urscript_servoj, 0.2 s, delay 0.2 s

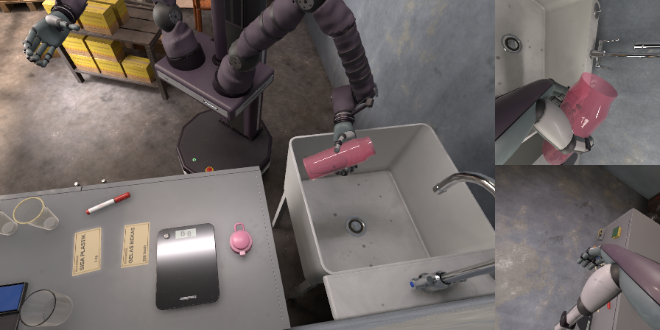R joints 4 -8 -2 124 102 41 -28, 524 -94 363, 29 95 15, 95 -26 -19, 114, tips 15 -24 137, 21 109 141, 4 109 141, -13 110 136, -28 111 118. L joints 91 10 -11 116 102 73 -5, 229 684 145, 96 10 27, -13 -68 72, 54, tips 15 -6 140, 22 -73 141, 4 -77 141, -12 -81 136, -27 -77 121. Torso joints 452. Camera 755 717 842, -42 -30 -86, -60 80 2
servoj([0.0652, -0.1443, -0.0427, 2.1604, 1.7731, 0.7217, -0.4898]) # right
rq_move(0) # right
set_thumb([0.015, -0.024, 0.137]) # right
set_index([0.021, 0.109, 0.141]) # right
set_middle([0.004, 0.109, 0.141]) # right
set_ring([-0.013, 0.110, 0.136]) # right
set_little([-0.028, 0.111, 0.118]) # right
servoj([1.5842, 0.1754, -0.1840, 2.0231, 1.7868, 1.2699, -0.0955]) # left
rq_move(133) # left
set_thumb([0.015, -0.006, 0.140]) # left
set_index([0.022, -0.073, 0.141]) # left
set_middle([0.004, -0.077, 0.141]) # left
set_ring([-0.012, -0.081, 0.136]) # left
set_little([-0.027, -0.077, 0.121]) # left
set_torso([0.452])

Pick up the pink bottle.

servoj([0.0647, -0.1454, -0.0421, 2.1598, 1.7722, 0.7204, -0.4877]) # right
servoj([1.6615, 0.2785, -0.1118, 1.9960, 1.8180, 1.4091, 0.1025]) # left
rq_move(166) # left
set_thumb([0.013, -0.046, 0.131]) # left
set_index([0.020, -0.046, 0.132]) # left
set_middle([0.005, -0.058, 0.135]) # left
set_ring([-0.012, -0.075, 0.135]) # left
set_little([-0.026, -0.071, 0.120]) # left
